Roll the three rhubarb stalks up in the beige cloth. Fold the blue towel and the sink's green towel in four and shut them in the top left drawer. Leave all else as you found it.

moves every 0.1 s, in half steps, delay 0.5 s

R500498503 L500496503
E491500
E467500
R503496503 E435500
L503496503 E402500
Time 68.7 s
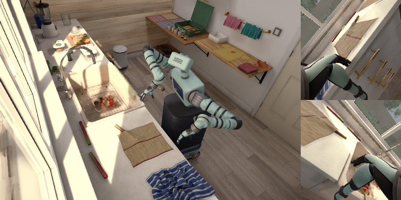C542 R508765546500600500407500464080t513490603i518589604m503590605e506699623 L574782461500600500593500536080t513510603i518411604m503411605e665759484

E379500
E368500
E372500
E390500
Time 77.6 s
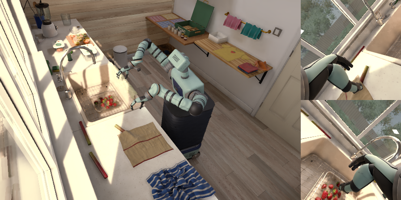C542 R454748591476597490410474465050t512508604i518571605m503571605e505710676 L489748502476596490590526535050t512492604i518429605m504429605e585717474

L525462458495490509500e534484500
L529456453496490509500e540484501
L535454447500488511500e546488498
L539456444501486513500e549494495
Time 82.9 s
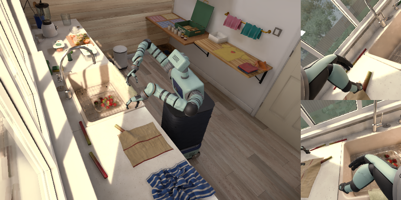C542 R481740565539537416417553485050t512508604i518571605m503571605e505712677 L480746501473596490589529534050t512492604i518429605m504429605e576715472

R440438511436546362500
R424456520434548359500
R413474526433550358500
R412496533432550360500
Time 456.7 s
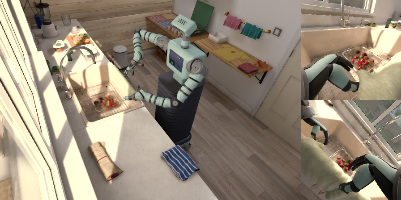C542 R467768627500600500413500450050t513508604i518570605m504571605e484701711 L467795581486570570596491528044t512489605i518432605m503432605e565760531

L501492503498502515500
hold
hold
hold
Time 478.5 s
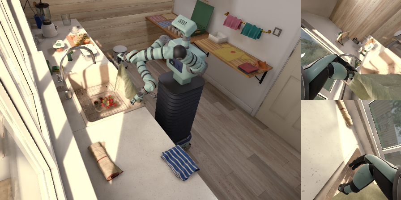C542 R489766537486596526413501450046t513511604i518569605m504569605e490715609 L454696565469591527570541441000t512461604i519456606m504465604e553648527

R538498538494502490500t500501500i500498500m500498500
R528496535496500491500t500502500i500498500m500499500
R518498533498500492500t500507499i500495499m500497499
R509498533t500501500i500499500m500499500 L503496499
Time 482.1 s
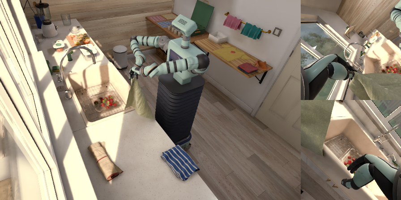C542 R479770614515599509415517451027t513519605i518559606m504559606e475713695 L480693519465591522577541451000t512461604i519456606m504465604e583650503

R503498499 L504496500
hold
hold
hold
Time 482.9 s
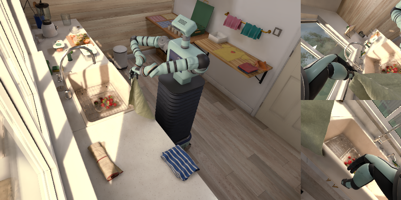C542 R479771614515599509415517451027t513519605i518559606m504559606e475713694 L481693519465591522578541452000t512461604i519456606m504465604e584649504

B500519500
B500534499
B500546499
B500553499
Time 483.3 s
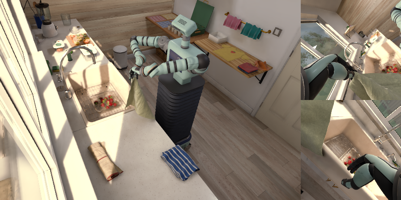C542 R479771614515599509415517451027t513519605i518559606m504559606e475713694 L481693519465591522578541452000t512461604i519456606m504465604e584649504

B500555499
B500552499
B500543499
B500530500
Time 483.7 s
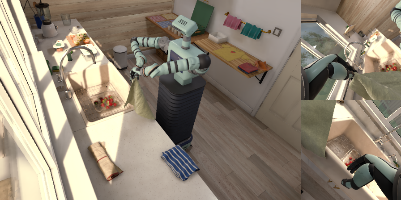C542 R483771607515599508414517451027t513519605i518559606m504559606e482714682 L484693513466592521578540451000t512461604i519456606m504465604e591650491

B500515500
B504508500
B513514499
B521525498
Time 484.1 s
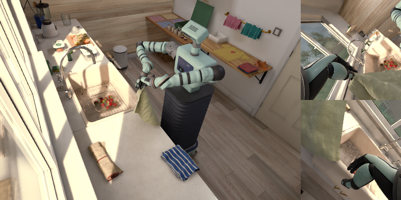C542 R497770583514599509414517451027t513519605i518559606m504559606e494713664 L498694488465591523577541452000t512461604i519456606m504465604e601649472

B523529498
B519524498
B510514499
hold
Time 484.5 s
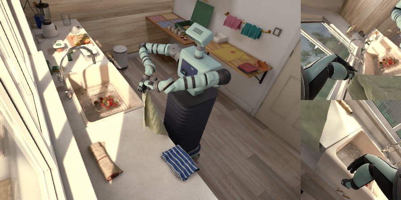C542 R499771579514599508414517451027t513519605i518559606m504559606e495713657 L500693485465591521577541451000t512461604i519456606m504465604e602649466

hold
hold
hold
hold
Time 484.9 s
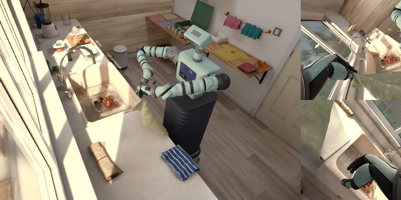C542 R496771562515598510414518452027t513519605i518559606m504559606e493713645 L496695466466591523577541452000t512461604i519456606m504465604e600649453

R497498480503500499500
hold
hold
hold
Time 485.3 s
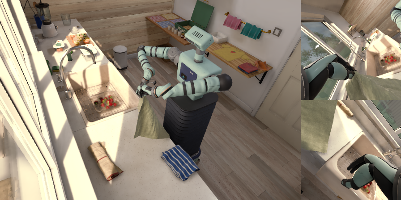C542 R497770567514599508414516452027t513519605i518559606m504559606e494713645 L498692474465591521577541450000t512461604i519456606m504465604e600649453

hold
L500498504
hold
hold
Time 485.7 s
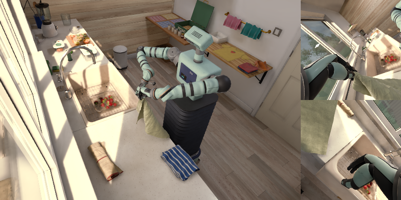C542 R496771563515598509414518452027t513519605i518559606m504559606e493713645 L496694468466591523577541451000t512461604i519456606m504465604e600649453

hold
hold
hold
hold
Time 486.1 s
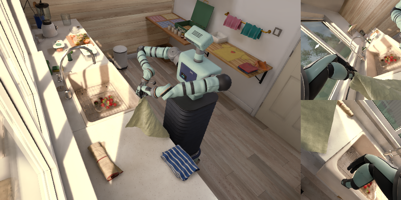C542 R497771565515599509414517452027t513519605i518559606m504559606e493713645 L497693471466591522577541451000t512461604i519456606m504465604e599649453

hold
hold
hold
hold
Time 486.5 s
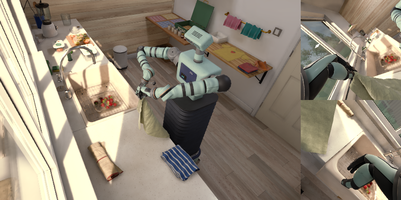C542 R496771564515598509414517452027t513519605i518559606m504559606e493713645 L497694470466591522577541451000t512461604i519456606m504465604e600649453

hold
hold
hold
hold
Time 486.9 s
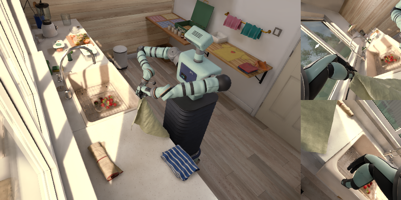C542 R496771565515598509414517452027t513519605i518559606m504559606e493713645 L497693470466591522577541451000t512461604i519456606m504465604e600649453

hold
hold
hold
hold
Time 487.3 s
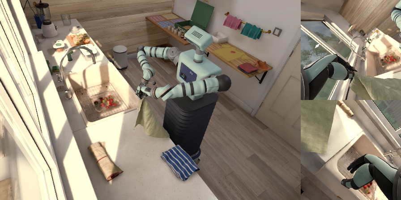C542 R496771565515598509414517452027t513519605i518559606m504559606e493713645 L497693470466591522577541451000t512461604i519456606m504465604e600649453

hold
hold
hold
hold
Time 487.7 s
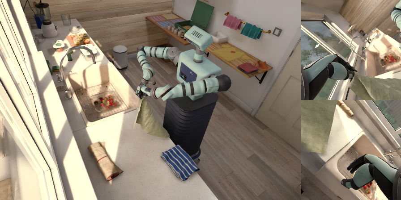C542 R496771565515598509414517452027t513519605i518559606m504559606e493713645 L497694470466591522577541451000t512461604i519456606m504465604e600649453

hold
hold
hold
hold
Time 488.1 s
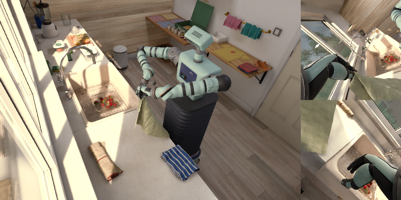C542 R496771565515598509414517452027t513519605i518559606m504559606e493713645 L497693470466591522577541451000t512461604i519456606m504465604e600649453

hold
hold
hold
hold
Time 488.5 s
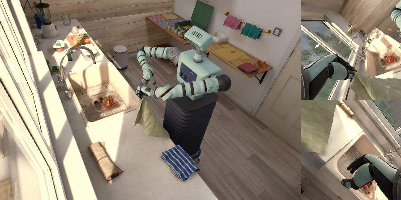C542 R496771565515598509414517452027t513519605i518559606m504559606e493713645 L497694470466591522577541451000t512461604i519456606m504465604e600649453

hold
hold
hold
hold
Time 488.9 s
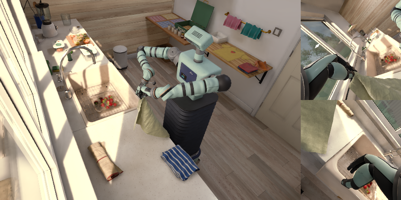C542 R496771565515598509414517452027t513519605i518559606m504559606e493713645 L497693470466591522577541451000t512461604i519456606m504465604e600649453

hold
hold
hold
hold
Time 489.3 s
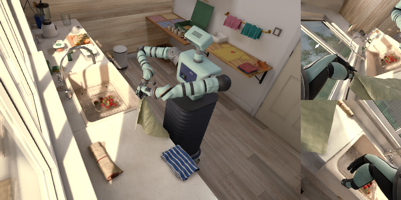C542 R496771565515598509414517452027t513519605i518559606m504559606e493713645 L497694470466591522577541451000t512461604i519456606m504465604e600649453

R503498495t500501500 L493496496499498502500
R505498491499500502500 L483494493499496502500
R506500490 L478494490501494503500
R507500488499500502500 L474494490500492504500
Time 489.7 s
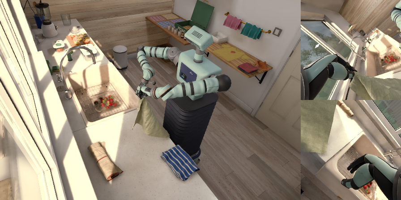C542 R496771565515598509414517452027t513519605i518559606m504559606e493713645 L497693470466591522577541451000t512461604i519456606m504465604e600649453

R506500485498500503500 L472494489497492505500
R507500483 L470494488497492505500
R509500484498500503500 L468494487500490504500
R509500484 L467492486500490504500
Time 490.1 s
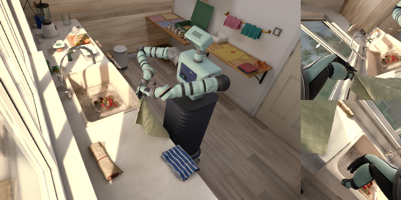C542 R497771563514599508414517452027t513520605i518559606m504559606e493714643 L494693469465591521578541452000t512461604i519456606m504465604e597650453

R507500483496498502500 L465492485499490506500
R507500483 L465494485499492506500
R507500483499500502500 L467494486497492505500
R507500483498500503500 L468494487497490505500
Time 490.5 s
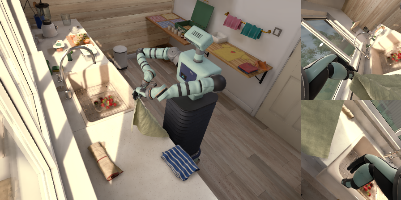C542 R498771560513599507414515452027t513520605i518559606m504559606e492717639 L487692466461590518579543457000t512461604i519456606m504465604e592651455

R508500486 L468492487499490506500
R508500486499500502500 L470492488500492504500
R506498485498500503500 L474494490500492504500
R507498488 L476494489500492504500
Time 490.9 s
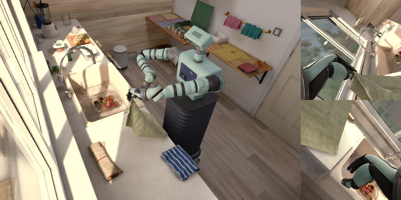C542 R499772556511599506414512451027t513520605i518559606m504559606e491719635 L478692462456589515580546462000t512461604i519456606m504465604e586653456

R506500490499500502500 L480494491498494503500
R505498491499500502500 L483494493498496503500
R505498496
L500496500499498502500
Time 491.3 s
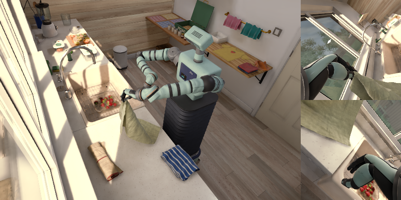C542 R500773552509599505414510451027t513520605i518559606m504559606e490721632 L471691459453587511581548467000t512461604i519456606m504465604e580656458

hold
hold
hold
hold
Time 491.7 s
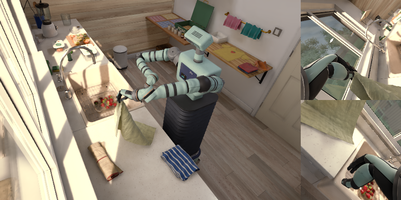C542 R501773550507600504414508450027t513520605i518559606m504559606e490722629 L466690456451586509581550469000t512461604i519456606m504465604e577657459

hold
R500496500 L503498499
hold
hold
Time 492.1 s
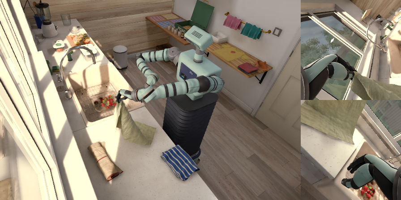C542 R501773550507600504414508450027t513520605i518559606m504559606e490722630 L466690456450586508581550470000t512461604i519456606m504465604e577657459

hold
hold
hold
hold
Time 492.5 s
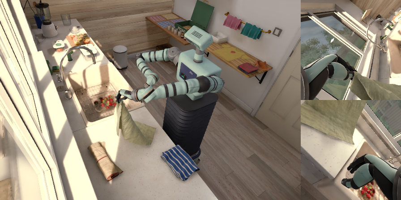C542 R501773550508600504414509450027t513520605i518559606m504559606e490722629 L466690456450586508581550470000t512461604i519456606m504465604e577658459

hold
hold
hold
hold
